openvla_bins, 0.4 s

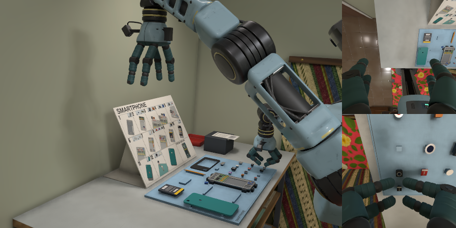R 372 206 1356, 3 94 35, -88 -14 46, 11, tips 18 -14 109, 19 13 109, -19 14 109, -19 -14 109. L -47 -90 841, -5 98 20, 48 -16 86, 112, tips 19 66 131, 19 -66 131, -19 -66 131, -19 66 131. Base. Camera 497, 5 -98 -21

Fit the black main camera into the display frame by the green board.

128 135 129 128 125 127 24 128 128 128 128 128 128 128 128 128 128 128 128 128 128 128 128 128 128 255 128 128 128 128 128 128 128 128 128 128 128 128 128 128 128
